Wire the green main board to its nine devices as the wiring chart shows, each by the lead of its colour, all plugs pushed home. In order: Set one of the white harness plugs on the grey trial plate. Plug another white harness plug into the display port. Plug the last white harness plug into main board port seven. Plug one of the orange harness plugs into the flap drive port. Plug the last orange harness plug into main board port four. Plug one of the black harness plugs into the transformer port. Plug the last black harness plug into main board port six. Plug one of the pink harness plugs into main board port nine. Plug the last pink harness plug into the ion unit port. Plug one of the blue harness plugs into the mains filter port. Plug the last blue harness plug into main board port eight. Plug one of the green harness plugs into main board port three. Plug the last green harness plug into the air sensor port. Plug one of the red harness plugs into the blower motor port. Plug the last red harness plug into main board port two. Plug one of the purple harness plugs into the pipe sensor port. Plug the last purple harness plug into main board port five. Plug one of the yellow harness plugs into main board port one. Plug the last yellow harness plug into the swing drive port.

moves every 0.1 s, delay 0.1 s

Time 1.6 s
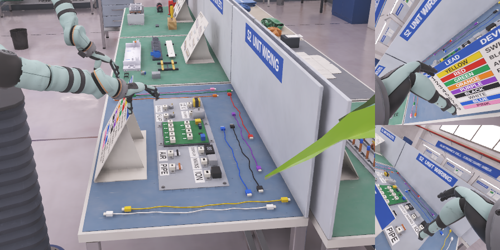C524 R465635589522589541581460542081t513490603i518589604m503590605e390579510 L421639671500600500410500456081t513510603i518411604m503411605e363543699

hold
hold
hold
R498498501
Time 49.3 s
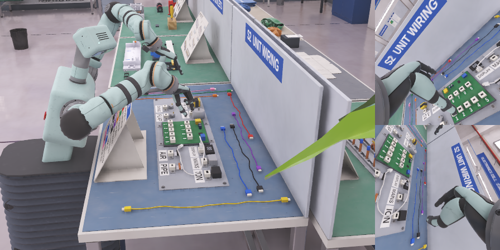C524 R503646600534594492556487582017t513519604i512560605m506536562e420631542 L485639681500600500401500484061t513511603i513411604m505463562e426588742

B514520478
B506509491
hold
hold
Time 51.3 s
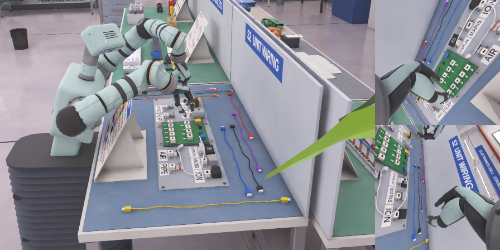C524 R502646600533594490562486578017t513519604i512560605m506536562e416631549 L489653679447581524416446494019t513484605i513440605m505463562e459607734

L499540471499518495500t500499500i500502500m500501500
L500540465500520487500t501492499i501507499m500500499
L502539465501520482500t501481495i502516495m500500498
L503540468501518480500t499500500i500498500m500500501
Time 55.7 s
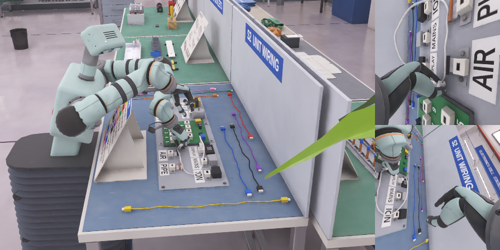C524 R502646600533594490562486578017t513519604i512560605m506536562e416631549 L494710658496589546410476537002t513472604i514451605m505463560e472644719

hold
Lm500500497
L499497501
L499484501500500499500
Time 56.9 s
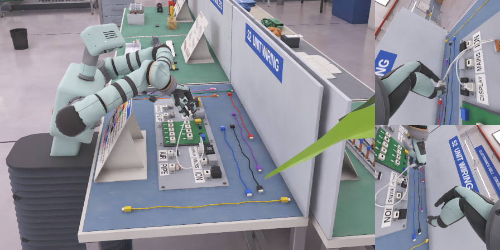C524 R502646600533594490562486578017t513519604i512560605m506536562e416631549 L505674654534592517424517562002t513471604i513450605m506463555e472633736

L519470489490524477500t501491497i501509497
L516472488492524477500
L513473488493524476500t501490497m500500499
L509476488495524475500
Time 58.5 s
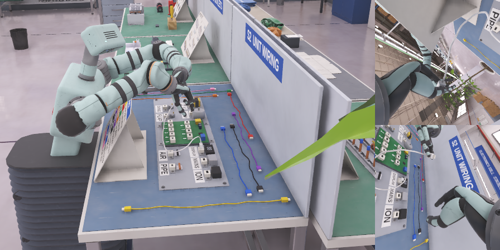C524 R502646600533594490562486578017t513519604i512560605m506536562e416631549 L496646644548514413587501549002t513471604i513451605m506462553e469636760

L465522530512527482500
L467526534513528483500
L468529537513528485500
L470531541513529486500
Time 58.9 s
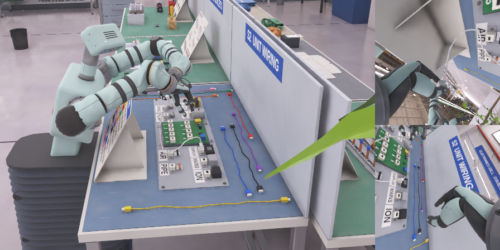C524 R502646600533594490562486578017t513519604i512560605m506536562e416631549 L481657658516521404595470509002t513471604i513451605m506462553e465633766

L472533543514530487500
L475533545515530489500
L477533546515530491500
L479532546516530492500e499492496
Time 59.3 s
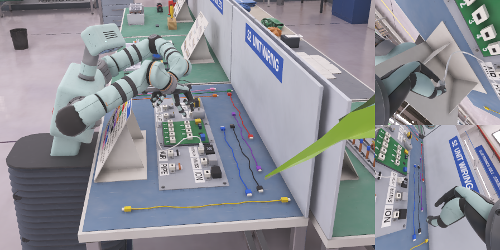C524 R502646600533594490562486578017t513519604i512560605m506536562e416631549 L468672677480540410582456462002t513471604i513451605m506462553e463631770

L481531546517530493500e500489492
L482529545517530494500e501489490
L481527544518530494500e502490488
L480524542519530494500e502488486
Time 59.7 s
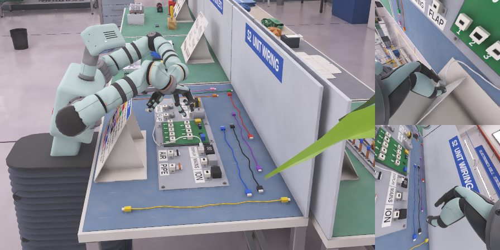C524 R502646600533594490562486578017t513519604i512560605m506536562e416631549 L459686697451561438552463423002t513471604i513451605m506462553e462627769

L478523539520529494500e503487482
L473522536521527493500e504487476
L469522531521525493500
L472520522517519494500
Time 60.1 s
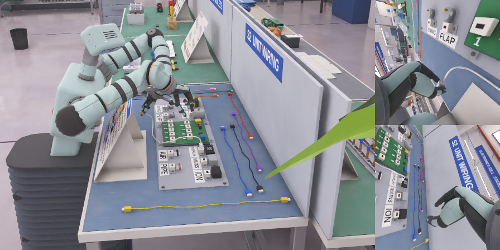C524 R502646600533594490562486578017t513519604i512560605m506536562e416631549 L450696713441577475517482403002t513471604i513451605m506462553e462622763

L479518514511512496500
L488511507506507498500
L495505503t501492498i501508498
Lt501493498i501507498
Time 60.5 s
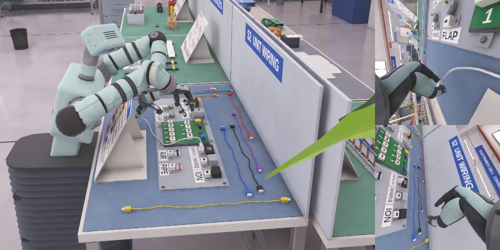C524 R502646600533594490562486578017t513519604i512560605m506536562e416631549 L441704720443582503495500400002t513471604i513451605m506462553e466623754

L498499501500500499500t501496499i501504499m500500501
Lm500500502
Lm500501503
hold
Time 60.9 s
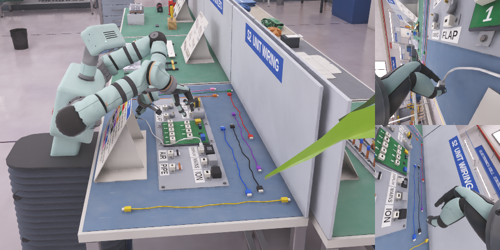C524 R502646600533594490562486578017t513519604i512560605m506536562e416631549 L441704720444583503495500400002t513471605i514450606m506463554e466623753

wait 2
L499499501
L499502501
L500511501
L501516501
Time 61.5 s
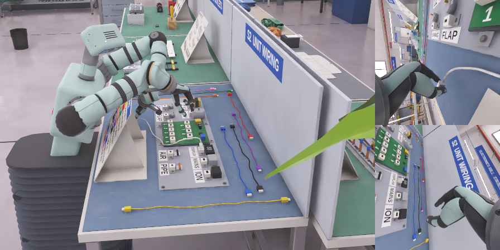C524 R502646600533594490562486578017t513519604i512560605m506536562e416631549 L441704720444583503495500400002t513471605i514450606m506463556e466624753

L502514501t501495499m500500501
L502509501
L503507501
L502505500
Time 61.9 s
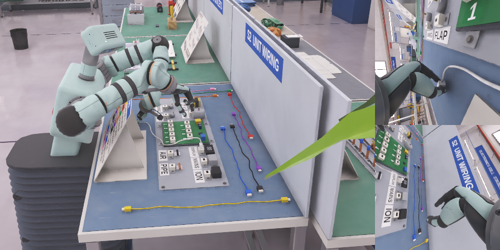C524 R502646600533594490562486578017t513519604i512560605m506536562e416631549 L442711721444583503495500400002t513471605i514450606m506463556e468628752

L501503500
L501503501t502495498i501506498
Lt502494498i501508498m500500499
Lt502493498m500499498
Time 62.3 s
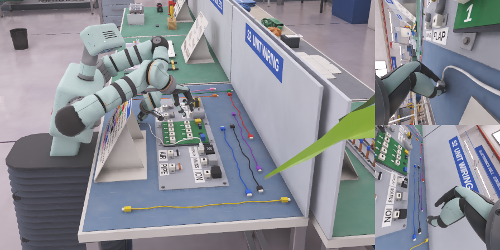C524 R502646600533594490562486578017t513519604i512560605m506536562e416631549 L443711721444583503496501400002t512471605i513450605m506463557e469629752

Lt502491497i501509497m500500498
L500499501500500500500t501492498i502509497m500500498
Li502510497m500499498
Lm500499498
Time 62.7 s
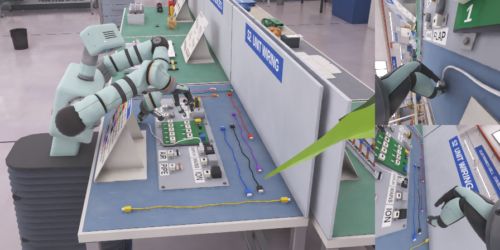C524 R502646600533594490562486578017t513519604i512560605m506536562e416631549 L443711721443582503496501400001t513471604i513450605m506463555e469629752

hold
hold
L499499501500500500500
hold
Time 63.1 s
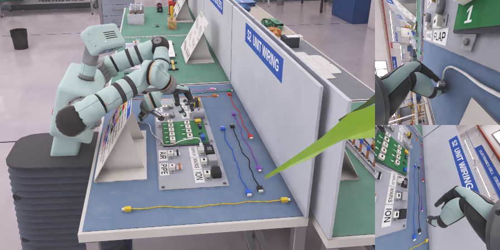C524 R502646600533594490562486578017t513519604i512560605m506536562e416631549 L443711721443582503496501400002t512471604i513451606m506462553e469629752

hold
Lt501491497i501508497
hold
hold
hold
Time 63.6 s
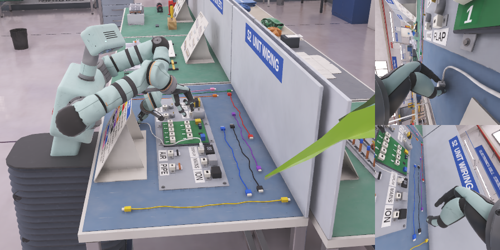C524 R502646600533594490562486578017t513519604i512560605m506536562e416631549 L443711721443582503496501400002t512471604i513451605m506462553e469629752

hold
Lt501495499i501505499
Lt500499500i500501500
Lt500501500i500499500
Lt500501500i500499500
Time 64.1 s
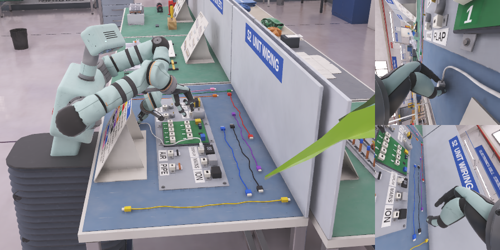C524 R502646600533594490562486578017t513519604i512560605m506536562e416631549 L443711721443582503496501400003t512472605i513450606m506462553e469629752

Lt500502500i500498500
Lt500503500i500497500
Lt500508500i499492500m500501502
Lt501510499i500489499m500502504
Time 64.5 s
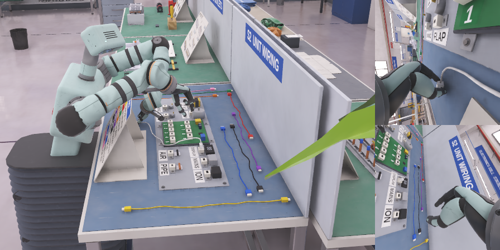C524 R502646600533594490562486578017t513519604i512560605m506536562e416631549 L443711721443582503496501400006t512474605i513448606m506462553e469629752

Lt501507499m500501506
Lt500503500i500496500m500501506
Li499500500m499500505
Li500501500m499500504
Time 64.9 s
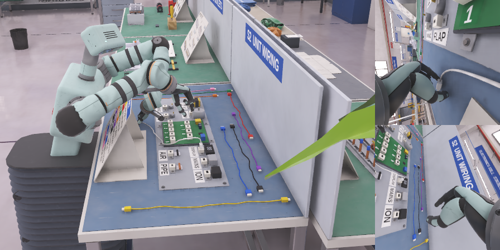C524 R502646600533594490562486578017t513519604i512560605m506536562e416631549 L443711721443582503496501400019t513482604i513438605m506464558e469629752

Li500501500
hold
L500497501
L503493500499500499500
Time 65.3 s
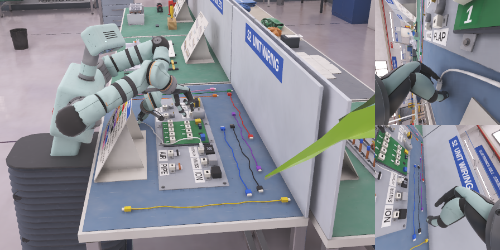C524 R502646600533594490562486578017t513519604i512560605m506536562e416631549 L443711721443582503496501400018t512482605i513439605m505464562e469629752

L507487499
L511478500
L511475500
L505485500
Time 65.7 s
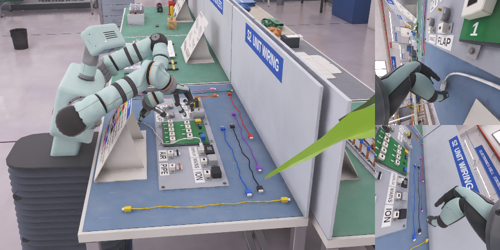C524 R502646600533594490562486578017t513519604i512560605m506536562e416631549 L446706720444583503496500400018t512482605i513439605m505464562e466624753

hold
hold
hold
hold
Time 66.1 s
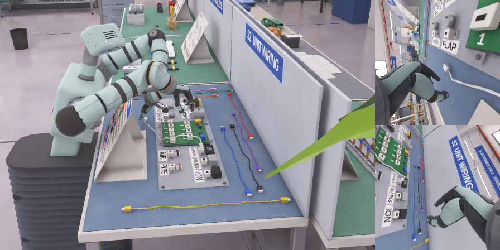C524 R502646600533594490562486578017t513519604i512560605m506536562e416631549 L448702720444583503496500400018t512482605i513439605m505464562e465621753

hold
hold
hold
L499500501
hold
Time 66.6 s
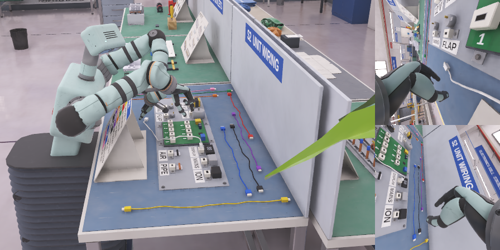C524 R502646600533594490562486578017t513519604i512560605m506536562e416631549 L448702720444583503496501400018t512482605i513439605m505464562e465621753

hold
L502486498498496499500t500499500i500501500
L506472496497490498500t500496499i500503499
L508460495496483497500t501492499i501507499m500500498
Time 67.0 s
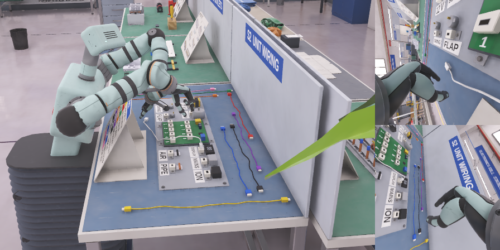C524 R502646600533594490562486578017t513519604i512560605m506536562e416631549 L449698719445583499500499400018t512482605i513439605m505464562e464620754

L509453493495477495500t500499500i500501500m500499500
L508447492494476491500t500496500i500503500m500499499
L505446493494478488500t500504501i499498501m500500501
L503455496495484487500t500503500
